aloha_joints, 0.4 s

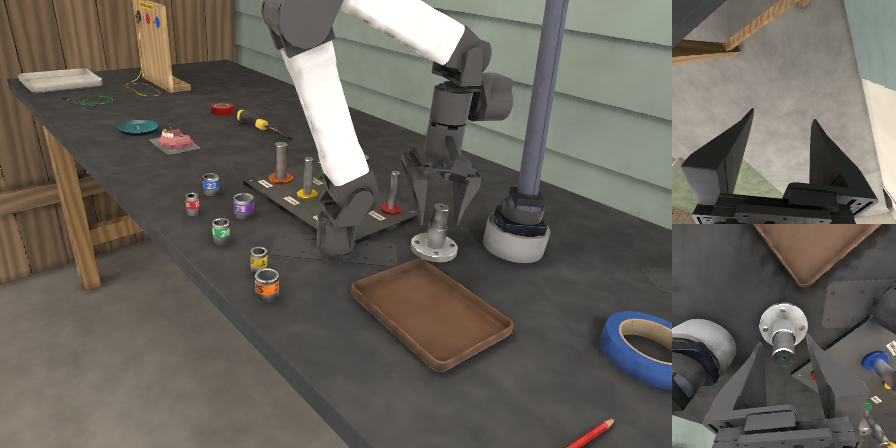R joints 115 -21 135 66 91 -74, 34 -138 62, 2 0 -100, 17 -99 1, 56. L joints 0 26 76 79 90 4, 397 295 106, -3 0 -100, -7 100 0, 75. Camera 726 -277 424, -87 -3 -49, -7 100 6
[0.004, 0.454, 1.330, 1.387, 1.570, 0.077, 1.00, 2.009, -0.373, 2.365, 1.160, 1.584, -1.299, 0.75]

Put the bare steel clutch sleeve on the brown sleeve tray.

[0.004, 0.454, 1.330, 1.387, 1.570, 0.077, 1.00, 2.009, -0.352, 2.449, 1.051, 1.582, -1.300, 0.75]
